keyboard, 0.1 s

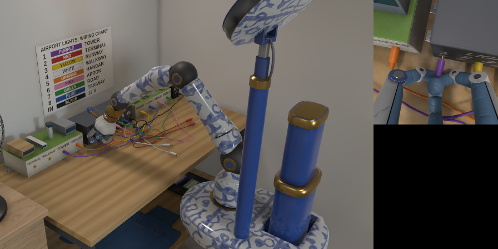R -346 937 1605, -46 87 19, 75 25 62, 10, tips 0 -7 135, 5 11 131, 18 -11 95. Base. Camera 960, 2 46 89, 100 -4 0

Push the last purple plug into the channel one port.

> a2 w1 x2
